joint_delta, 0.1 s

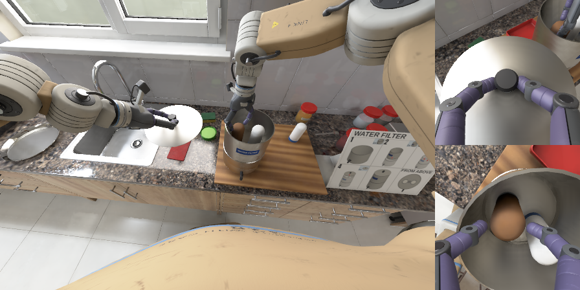R joints 112 0 -130 70 -59 34 -132, 471 -137 290, 0 0 -100, 39 -92 0, 49, tips 0 -34 146, 0 32 146. L joints 79 42 -68 124 -64 -24 -155, 448 101 370, 51 -54 -67, -72 -69 0, 20, tips 0 17 145, 0 -19 145. Torso joints 708. Base. Head -7 54. Camera 89 -7 708, 58 -7 -82, -12 -99 0

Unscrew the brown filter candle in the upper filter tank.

R476513564477426468744503t500499500i500501500 L501501500502499500502485t500472486i500541475 B500500500
